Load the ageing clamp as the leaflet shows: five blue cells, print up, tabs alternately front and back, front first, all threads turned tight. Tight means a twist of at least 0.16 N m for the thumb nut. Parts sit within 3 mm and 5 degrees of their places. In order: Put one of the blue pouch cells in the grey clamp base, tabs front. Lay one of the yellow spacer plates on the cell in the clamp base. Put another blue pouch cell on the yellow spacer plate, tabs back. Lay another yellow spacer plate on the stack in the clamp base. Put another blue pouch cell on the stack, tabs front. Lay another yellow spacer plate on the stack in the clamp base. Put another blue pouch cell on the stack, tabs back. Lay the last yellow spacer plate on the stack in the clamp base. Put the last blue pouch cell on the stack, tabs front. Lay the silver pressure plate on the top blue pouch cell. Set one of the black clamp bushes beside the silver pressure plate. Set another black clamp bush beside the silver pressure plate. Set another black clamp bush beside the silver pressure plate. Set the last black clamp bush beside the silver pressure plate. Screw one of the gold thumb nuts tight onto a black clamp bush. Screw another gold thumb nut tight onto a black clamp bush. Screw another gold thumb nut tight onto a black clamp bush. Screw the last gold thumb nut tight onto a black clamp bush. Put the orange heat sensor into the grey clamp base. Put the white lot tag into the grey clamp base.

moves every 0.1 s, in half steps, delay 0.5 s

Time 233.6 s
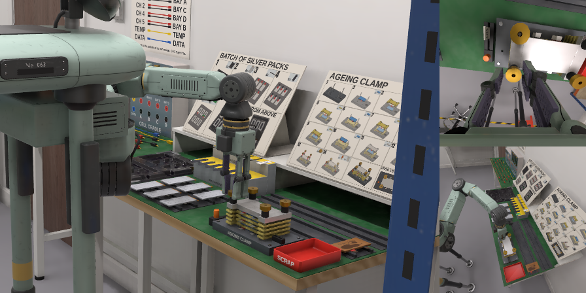C513 R514629676500600500578500438033e430574709

R500502500501616502500
R500502500500626500500e514538513
R500502500500630500492e508520506
R500502500500628500500e500502500
R498500501498626501500e502504499
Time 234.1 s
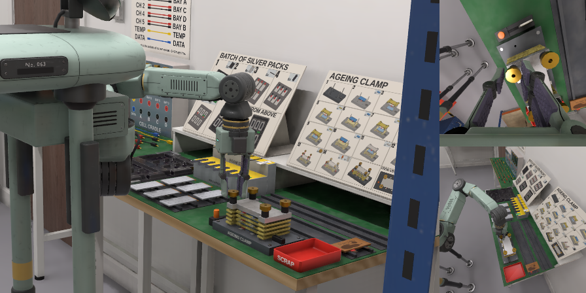C513 R514629676500600500598500519026e430576710

R498500501498626501500e499496498
R498500501500626500500e502500499
R498500501500628500500e502504501
R498500501501626502500e502496499
R498500501500628500500e502500499
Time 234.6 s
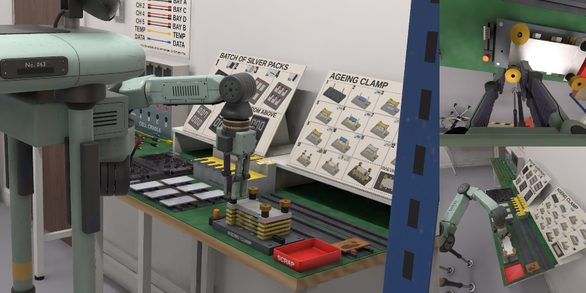C513 R514629676500600500564500423024e433584713

R498500501500624500500e499496498
R498500501500626500500e502500499
R500500500500626500500e500498500
R500502500500626500500e499494498
R500502500500624500500e502504501
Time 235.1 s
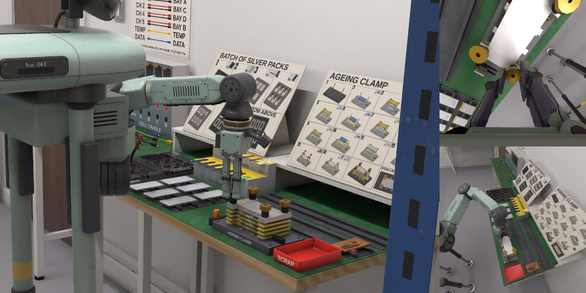C513 R514629676500600500457500410024e433584713

R500502500500626500500e498500501
R500502500500626500500e503510503
R500502500500628500500e498500501
R500502500500628500500e501506502
R500502500500626500500e498500501
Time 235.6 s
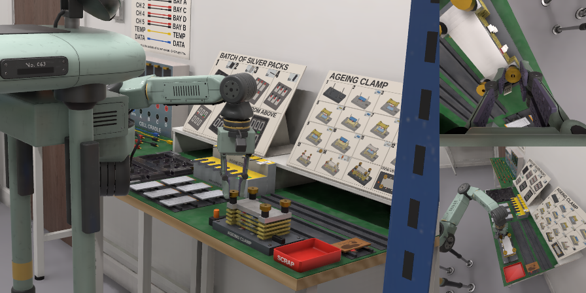C513 R514629676500600500400500510024e433584713

R500502500500628500500e504516505
R500502500500618500500
R500502500498578501500
hold
R500502500500506500500
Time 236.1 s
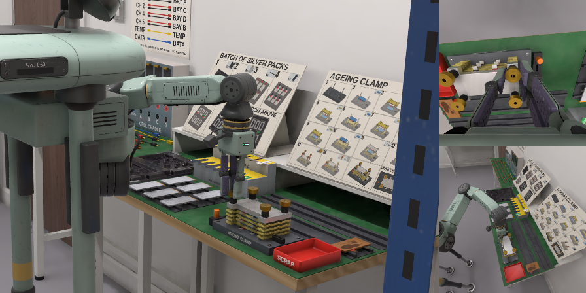C513 R514630676499600500455500589024e434584713

hold
hold
R500500500500448500510
R502500499500398500509
R502500499500376500500e479440483
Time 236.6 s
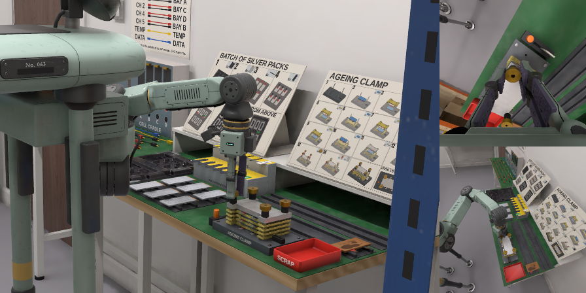C513 R514630676499600500532500595024e435589714

R500500500499374498500
R500500500499372498500
R500500500500374500500e491470488
R501500502500374500500e496482493
R501500502500372500500e499496498
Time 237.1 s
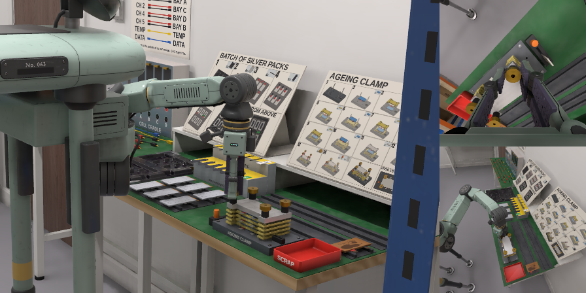C513 R514630676499600500499500600028e434586713

R500500500500374500500e501508504
R500500500500374500500e500500500
R501500502500374500500e498500501
R498498501500374500500e497494497
R500500500500374500500e498498499
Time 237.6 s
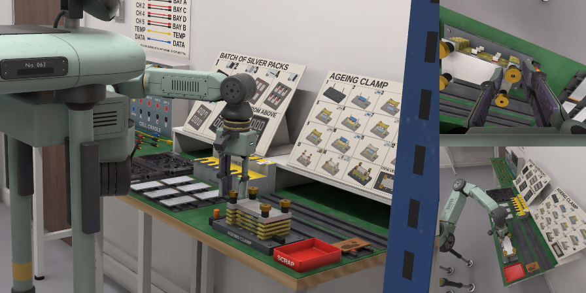C513 R514630676500600500410500543033e431574709

R498500501500376500500e501508502
R500500500500374500500e500500500
R500500500500372500500e500500500
R498500501501372502500e502504501
R498500501500374500500e499498498
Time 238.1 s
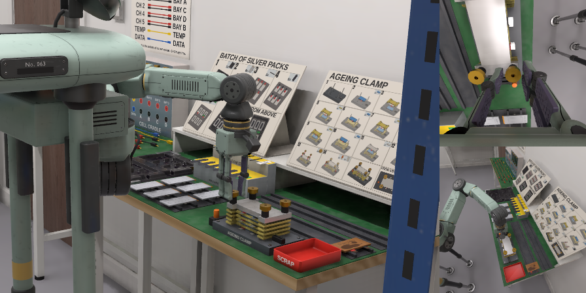C513 R514630676500600500423500437033e430574709

R500500500500372500500e499498498
R499500498502372499500e499492496
R499500498500372500500e499498498
R500500500500376500500e502504501
R500500500500374500500e500498500
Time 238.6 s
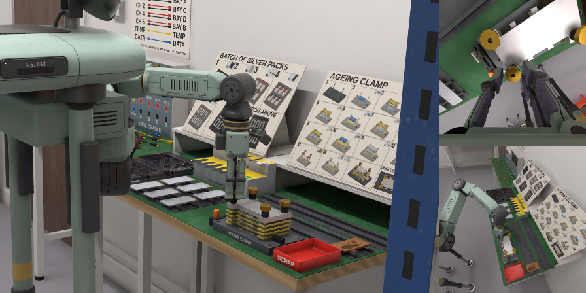C513 R514630676500600500522500403033e430575709

R500500500500390500485e503506503
R500500500500474500500e508530512
R500502500500564500500
R500502500500616500500
R500502500500626500500e511534511
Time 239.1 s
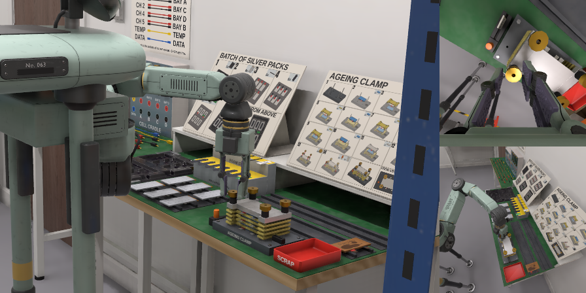C513 R514630676500600500598500478033e430574709

R500502500500626500500e508520506
R500502500500626500492e502500499
R500502500500626500500e502506501
R500502500500628500500e502500499
R500502500500626500500e502500499
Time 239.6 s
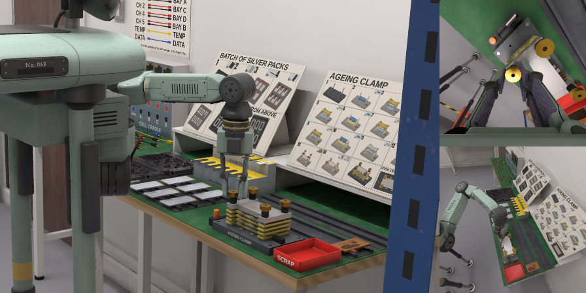C513 R514630676500600500595500469024e433583712

R500502500500624500500e502500499
R500502500500626500500e501496498
R500502500500626500500e504506501
R500502500500624500500e501496498
R500502500501628502500e502502501
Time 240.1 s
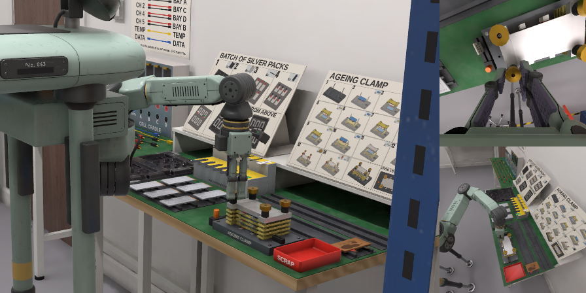C513 R514630676500600500523500403024e433584713

R499502498500626500500e502500499
R499502498500628500500e502506501
R499502498500628500500e502500499
R499502498500626500500e500500500
R498502499500626500500e502506501
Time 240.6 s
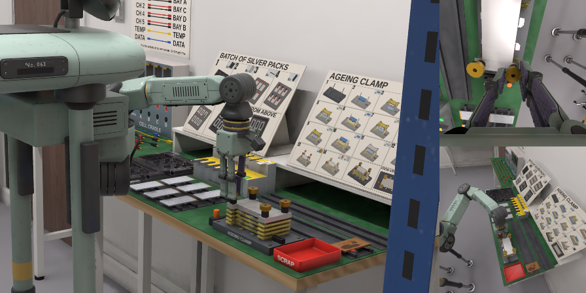C513 R514630676500600500422500437024e433584713

R498502499500628500500e499498498
R498502501501628502500e503510503
R498502501501628502500e500500500
R498502501500626500500e503514503
R498502501500618500500
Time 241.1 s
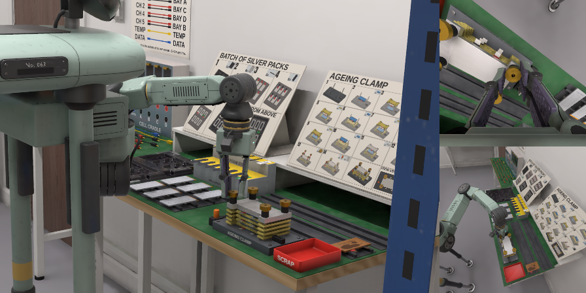C513 R514630676500600500409500542024e433584713

R498502501501576502500
R498502501501532502500
hold
hold
R500500500500500500500
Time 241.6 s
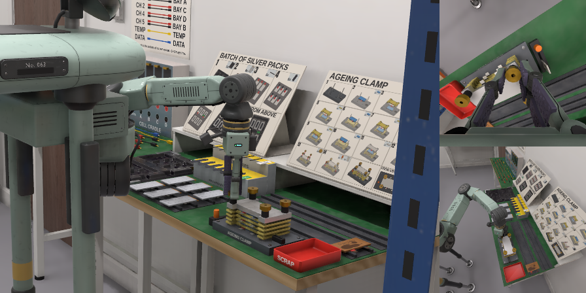C513 R514630676500600500509500600024e434588714

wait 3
R500500500500448500510
R500502500500398500509
R498500501500374500500e481442482
R500500500500372500500
R501498502500372500500
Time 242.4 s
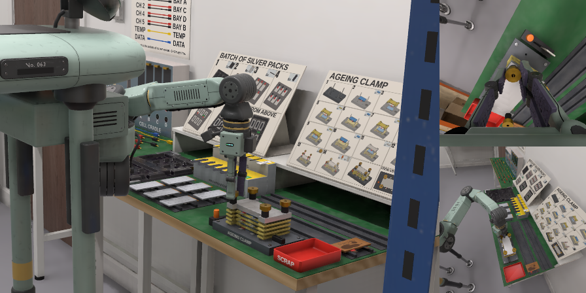C513 R514630676500600500533500594024e435590714

R501500502500372500500e488460485
R501500502500372500500e494480491
R500500500499374498500e498500499
R500500500500372500500e498502501
R500500500500374500500e498500501
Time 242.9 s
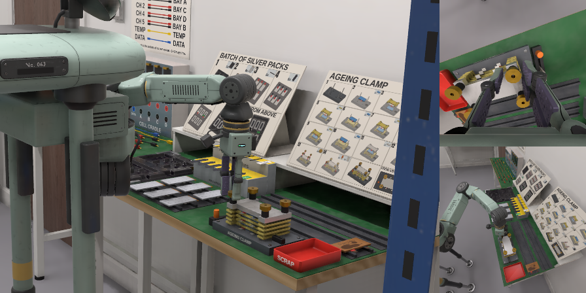C513 R514630676499600500447499585033e431577710

R500500500500372500500e501506502
R501500502500372500500e498500501
R500500500500374500500e498498499
R498500501502374499500e498498499
R498500501500374500500e498500499
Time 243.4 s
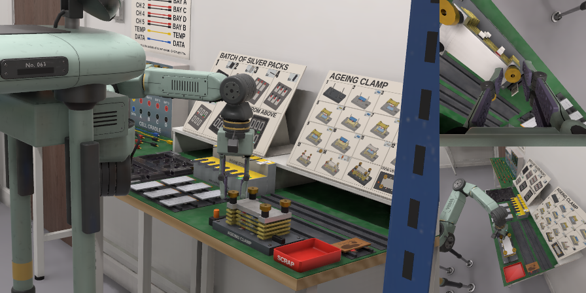C513 R514630676500600500400500500033e431575709

R500500500500372500500e501502502
R500500500500374500500e500500500
R500500500500374500500e499496498
R498500501500374500500e499498498
R499500498500372500500e500500500
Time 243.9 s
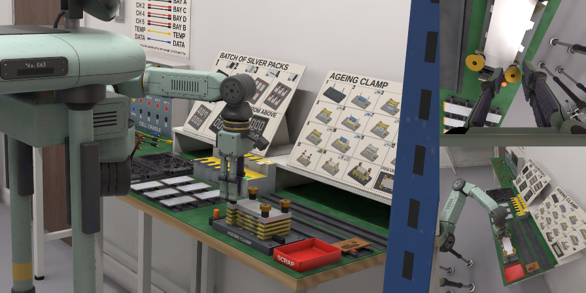C513 R514630676500600500468500405033e430574709

R499500498500372500500e502504501
R500500500500372500500e502500499
R500500500500374500500e501496498
R499500498500392500467e504512505
R499500498500472500500
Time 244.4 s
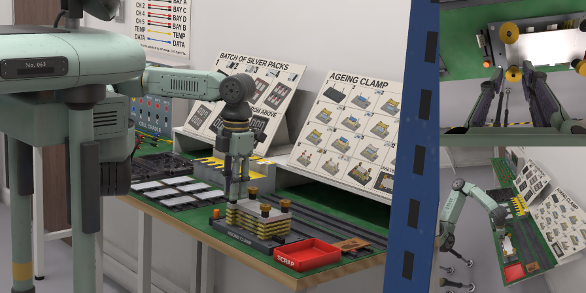C513 R514630676500600500562500422033e430574709

R500502500500566500500e515550519
R500500500501616502500
R500500500501628502500e514536513
R500500500498630501500e506526509
R498502501498628501500e498504501
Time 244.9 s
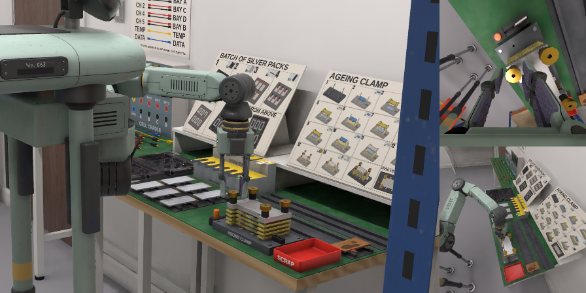C513 R514630676500600500598500519032e430575709

R498502501500628500500e500504500
R498502501500628500500e499496498
R500502500500626500500e500498500
R500502500500626500500e502500499
R500502500500626500500e499496498
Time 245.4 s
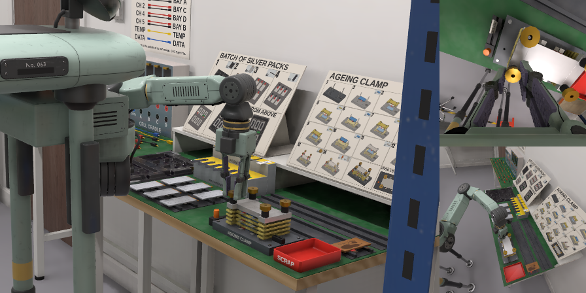C513 R514630676500600500580500440024e433585713

R500502500500628500500e502506501
R498502501500626500500e499496498
R500502500501626502500e502502501
R500502500501628502500e500496500
R500502500500628500500e502506501
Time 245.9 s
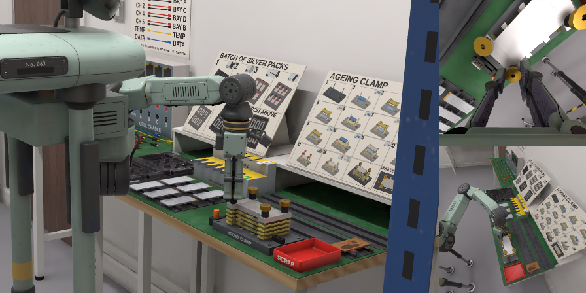C513 R514630676500600500480500402024e433584713

R500502500500626500500e501506502
R500502500500630500500e500500500
R500502500500626500500e500502500
R500502500500628500500e498496499
R500502500500628500500e503512503
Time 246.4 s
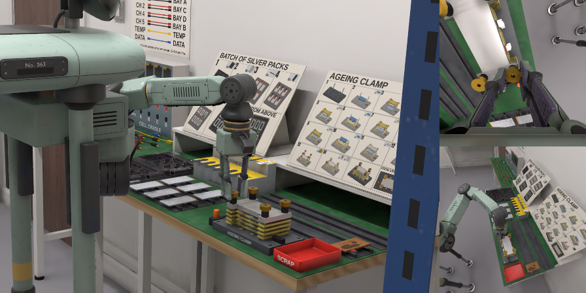C513 R514630676500600500401500487024e433584713

R500502500500626500500e500500500
R500500500500630500500e505512503
R498500501500620500500
R500500500498580501500
hold
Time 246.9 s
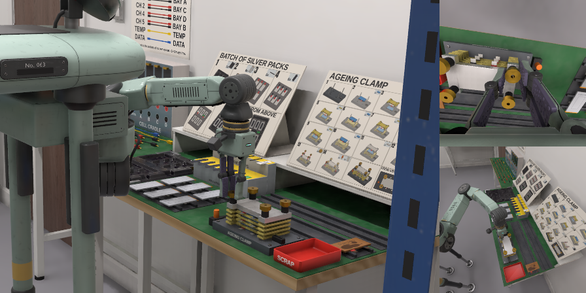C513 R514630676500600500445500584025e433585713

R501500498500508500500
hold
hold
R500500500500452500510
R500500500500406500509e484454488
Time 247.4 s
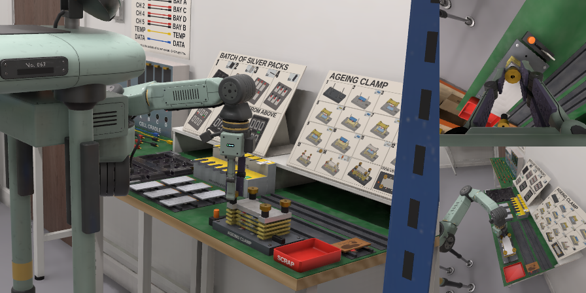C513 R514630676500600500531500595025e435590714

R498500501500384500500
R500500500500380500500
R500500500500382500500
R501500502500380500500e490464486
R500498500500380500500e493474489
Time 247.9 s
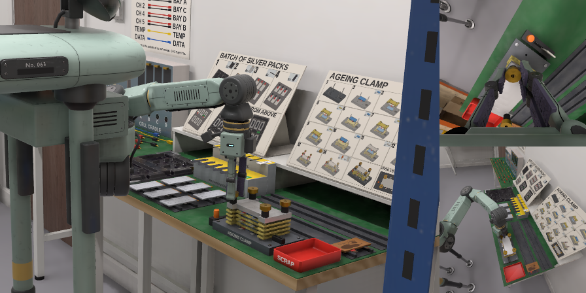C513 R514630676500600500514500599026e434586713

R501500502500382500500e497492497
R501500502500384500500e497494497
R500500500500398500467e502514506
R500500500500476500500
R500500500500560500500
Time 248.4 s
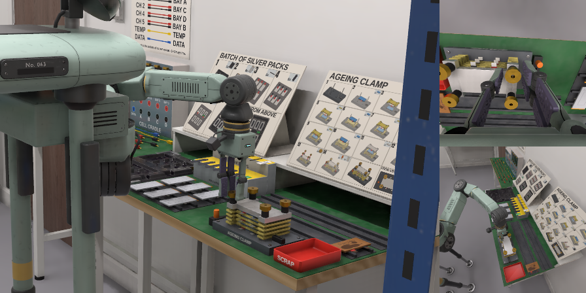C513 R514630676500600500427499569033e431576710

R500500500500608500500
R500500500500618500500e512538513
R500500500500620500500e506520507
R498500499500620500500e501506502
R498500501500618500500e501506502
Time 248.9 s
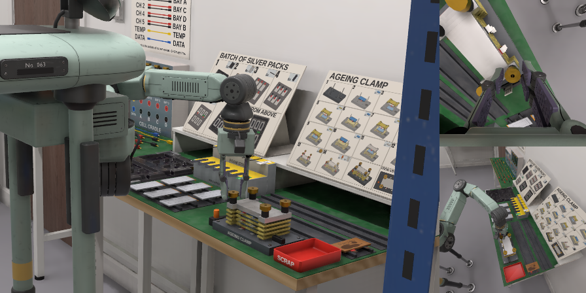C513 R514630676500600500400499495029e431577710

R500500500500620500500
R500500500500620500500
R498500501500612500500e515546510
R500500500500572500500
R501500498500532500500
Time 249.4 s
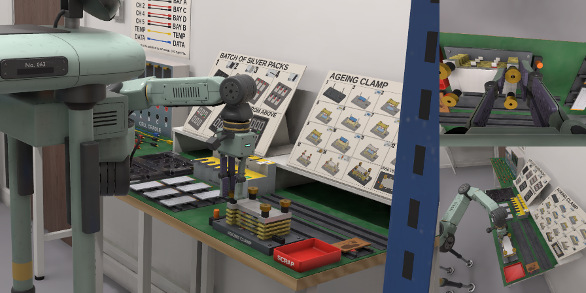C513 R514630676500600500442500581024e433585713

hold
hold
R500500500500500500510
R498500501500500500509
hold
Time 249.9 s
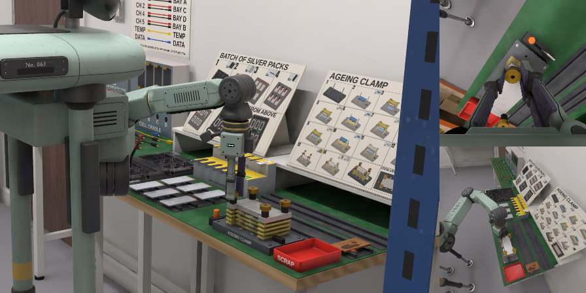C513 R514630676500600500531500595025e436593715

R500500500
hold
hold
R500470500
R499438502500492500489
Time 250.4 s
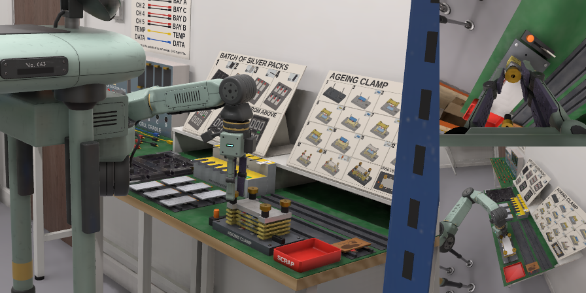C513 R514630676500600500533500595031e436593715

R492422510500452500500
R484432523500410500500e461426478
R475460538500386500500e439432473
R469492546500382500500e428450472
R470522543498380501500e432466473
R475540536500380500500e443470474
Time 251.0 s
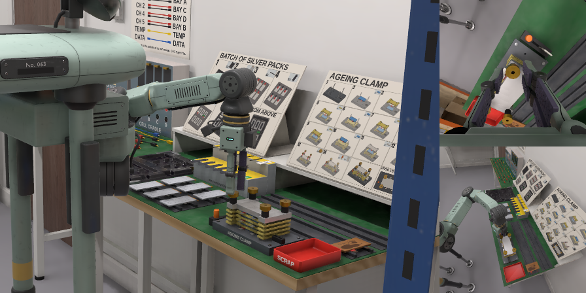C513 R514622676500600500528500596030e436587714

R480552526500380500500e457478479
R487558520500380500500e471500491
R492566515500380500500e481514499
R494568510500388500500e488530508
R495560505502414499500e492528508
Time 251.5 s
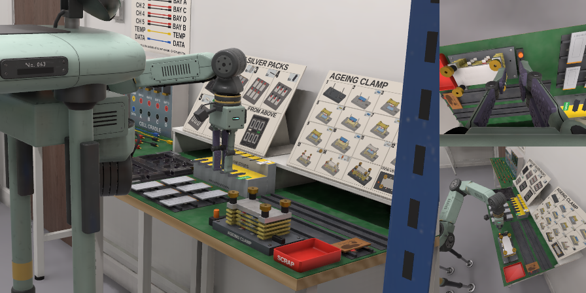C513 R508617685500600500442500581022e423575708

R498546501502448499500
R498526501500476500500
hold
hold
hold
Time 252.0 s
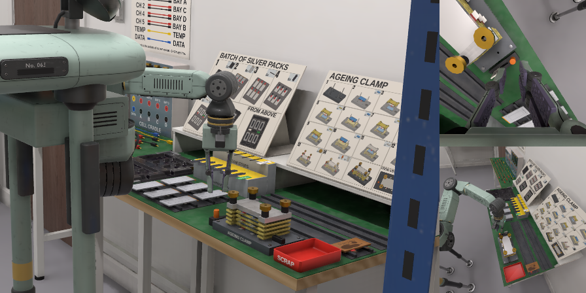C513 R504633690499600499401499490022e416576706

R502520499
R502538499502502499500
R500538500
R500526500
hold
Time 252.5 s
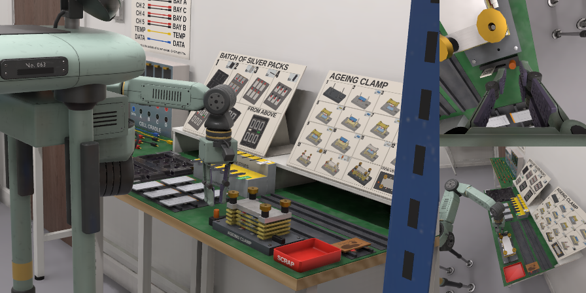C513 R504639690500600499406500466022e415578707

hold
R500500500
R500500500500500500487
hold
hold
